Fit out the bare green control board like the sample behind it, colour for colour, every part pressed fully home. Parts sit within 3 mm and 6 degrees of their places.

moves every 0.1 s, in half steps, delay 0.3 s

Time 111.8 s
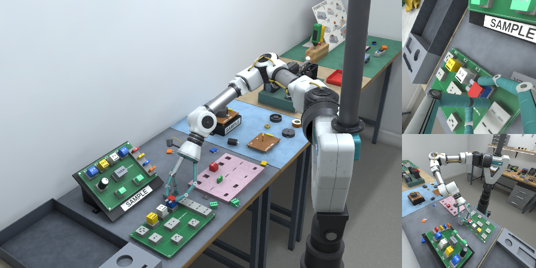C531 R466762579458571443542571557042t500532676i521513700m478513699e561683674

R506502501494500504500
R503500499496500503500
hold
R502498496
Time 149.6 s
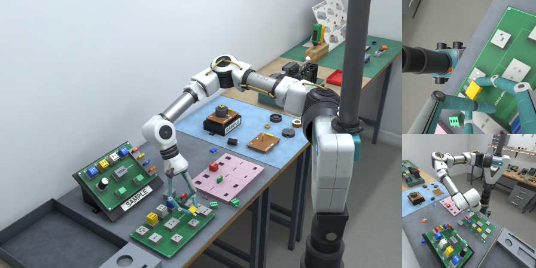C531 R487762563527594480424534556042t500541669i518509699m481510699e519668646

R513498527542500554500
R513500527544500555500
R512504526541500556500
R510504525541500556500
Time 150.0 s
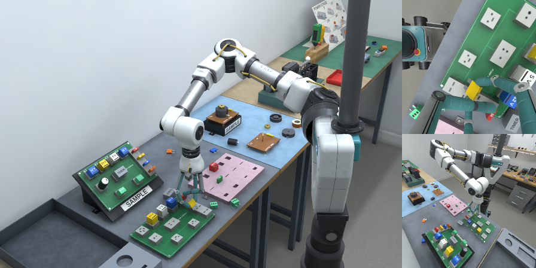C531 R487762570498600502420497560042t500541669i518509699m481510699e520657645

R509508522538500550500
R507510517533502546500
R505516512525502535500
R505518507518500527500
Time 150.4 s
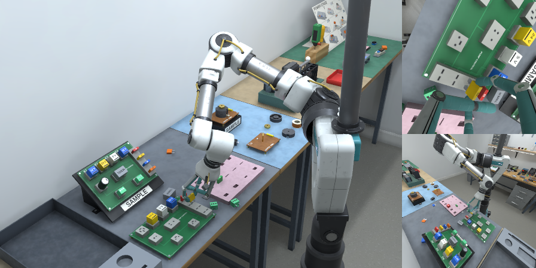C531 R486763576465590526428456553042t500541669i518509699m481510699e515647632

R505514503513500515500
R504506500
hold
hold
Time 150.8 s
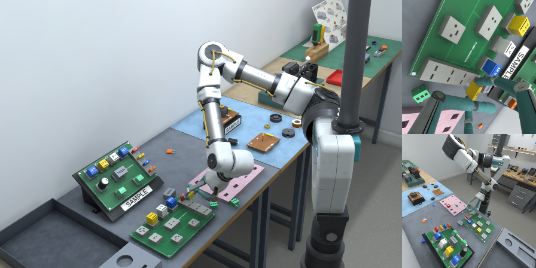C531 R486765580448576539439435545042t500541669i518509699m481510699e505649616

R500504500497500501500
R500510500496500503500
R500512500496500503500
R503510499496500503500
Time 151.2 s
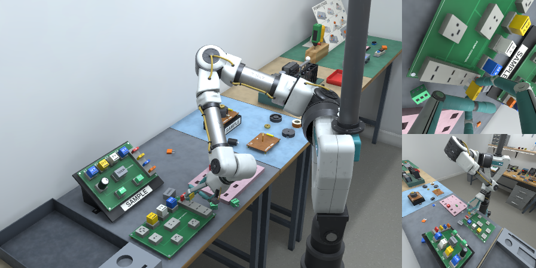C531 R486765580446574540440433544042t500541669i518509699m481510699e503651612

R501506498
R502506496
hold
R502502496
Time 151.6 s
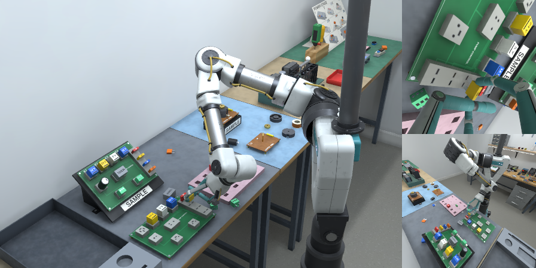C531 R486767580445574538441433546042t500541669i518509699m481510699e503653613

R501502498
R503502499
R503504499
R503504499
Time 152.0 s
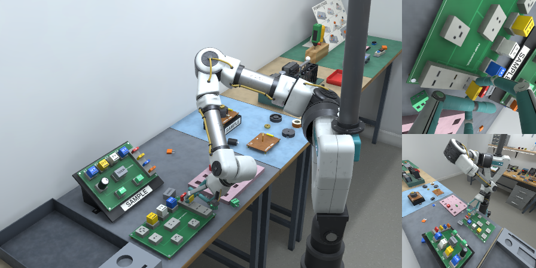C531 R486768580445574538442433546042t500541669i518509699m481510699e503653613

R501504498
hold
R501500498
hold
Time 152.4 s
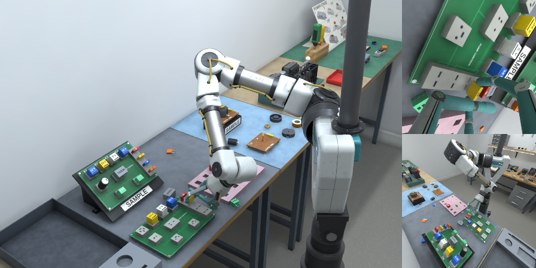C531 R486769580445574538442433546043t500541669i518511699m482511699e503654613

hold
Rt500484513i498498500m503498501
Ri497497500m504497501
Rt500484512i496496500m506495501
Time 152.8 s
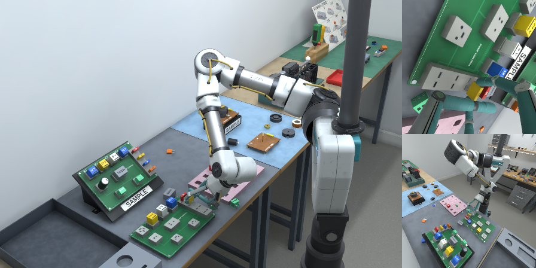C531 R486769580445574538442433546043t500541669i518511699m481511699e503654613

Rt500492507i493495499m508495499
Rt500495504i491496498m509496497
Ri490497497m509498496
hold
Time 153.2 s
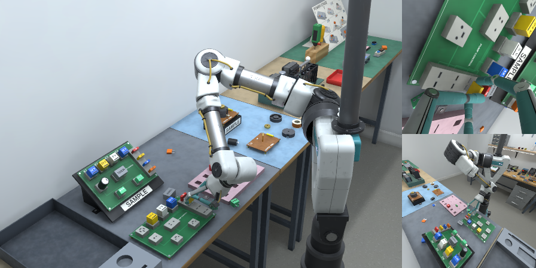C531 R486769580445574538442433546031t500522684i519510700m481509701e503655613

hold
hold
R504502497
R504504497
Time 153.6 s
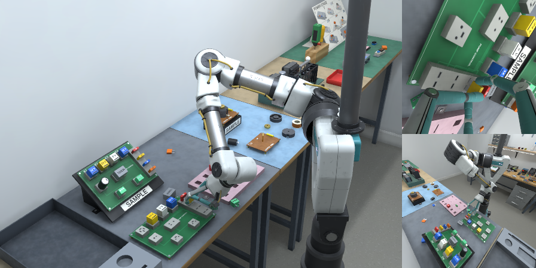C531 R486769580445574538442433546030t500522685i519509700m481509700e503654613

R504506497
R501508498
R501510498t500495504i498500499m503500499
R503510499t500491506i496500498m504499498
R503512499t500487508i495500497m506498497
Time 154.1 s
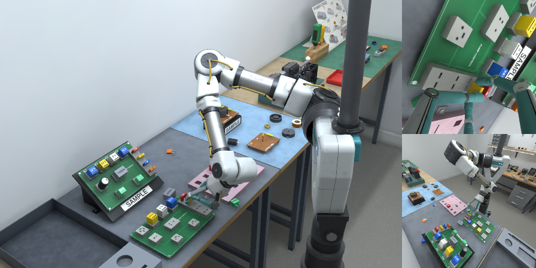C531 R486770580445574538442433546031t500522685i519510700m481510700e502655613

R503512499t500482510i493499497m508496497
R501510498t500481510i491498497m510496497
Rt500481510i489497498m511495498
R501506498
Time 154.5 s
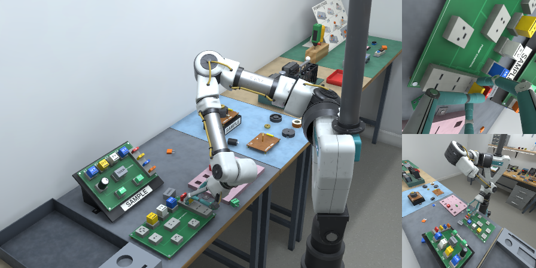C531 R486771580445574538442433546033t500524684i519511699m481511699e502656612

R501502498
hold
hold
hold
